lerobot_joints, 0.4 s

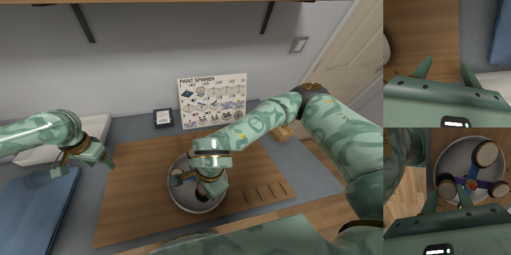R joints 87 28 -100 138 -137 104 -32, 257 -86 168, 0 -1 -100, 93 36 0, 46. L joints 87 59 -95 117 111 -98 69, 408 264 167, 0 0 -100, 35 94 0, 70. Torso joints 387. Base. Head -12 47. Camera 128 -15 604, 67 -14 -73, -20 -98 0
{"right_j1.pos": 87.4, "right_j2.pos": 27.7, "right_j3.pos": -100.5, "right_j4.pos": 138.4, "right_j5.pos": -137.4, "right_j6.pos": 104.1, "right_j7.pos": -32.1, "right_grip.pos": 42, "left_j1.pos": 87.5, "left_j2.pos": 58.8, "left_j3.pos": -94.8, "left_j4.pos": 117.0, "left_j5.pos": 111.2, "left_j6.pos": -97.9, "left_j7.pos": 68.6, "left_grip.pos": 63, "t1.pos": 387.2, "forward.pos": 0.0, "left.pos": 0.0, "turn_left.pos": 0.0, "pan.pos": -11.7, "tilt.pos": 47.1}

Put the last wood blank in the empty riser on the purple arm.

{"right_j1.pos": 86.5, "right_j2.pos": 26.7, "right_j3.pos": -100.5, "right_j4.pos": 138.1, "right_j5.pos": -138.3, "right_j6.pos": 104.2, "right_j7.pos": -30.0, "right_grip.pos": 31, "left_j1.pos": 87.4, "left_j2.pos": 58.8, "left_j3.pos": -94.8, "left_j4.pos": 117.0, "left_j5.pos": 111.2, "left_j6.pos": -97.9, "left_j7.pos": 68.5, "left_grip.pos": 63, "t1.pos": 387.3, "forward.pos": -0.1, "left.pos": 0.0, "turn_left.pos": 0.0, "pan.pos": -11.7, "tilt.pos": 47.1}
